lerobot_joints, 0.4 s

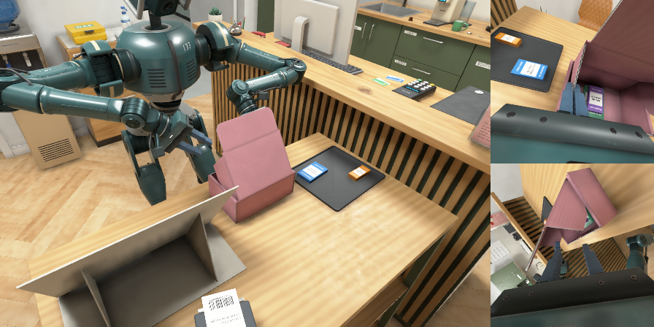R joints 113 55 -115 117 -61 31 75, 450 -78 205, 24 73 -64, -38 -54 -75, 39. L joints 71 46 -84 133 -159 91 89, 478 151 139, 81 5 -59, 9 -100 3, 2. Torso joints 399. Base. Camera 1109 -414 728, -63 47 -62, 58 81 2
{"right_j1.pos": 113.3, "right_j2.pos": 54.7, "right_j3.pos": -115.3, "right_j4.pos": 117.3, "right_j5.pos": -60.6, "right_j6.pos": 31.1, "right_j7.pos": 75.2, "right_grip.pos": 36, "left_j1.pos": 70.9, "left_j2.pos": 45.9, "left_j3.pos": -84.2, "left_j4.pos": 132.6, "left_j5.pos": -159.2, "left_j6.pos": 91.1, "left_j7.pos": 89.4, "left_grip.pos": 2, "t1.pos": 399.4, "forward.pos": 0.0, "left.pos": 0.0, "turn_left.pos": 0.0}

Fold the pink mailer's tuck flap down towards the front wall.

{"right_j1.pos": 92.9, "right_j2.pos": 59.3, "right_j3.pos": -97.5, "right_j4.pos": 106.0, "right_j5.pos": -27.3, "right_j6.pos": 41.4, "right_j7.pos": 53.7, "right_grip.pos": 36, "left_j1.pos": 70.8, "left_j2.pos": 45.8, "left_j3.pos": -84.3, "left_j4.pos": 132.6, "left_j5.pos": -159.6, "left_j6.pos": 91.3, "left_j7.pos": 89.5, "left_grip.pos": 0, "t1.pos": 399.4, "forward.pos": -0.1, "left.pos": -0.2, "turn_left.pos": 0.0}
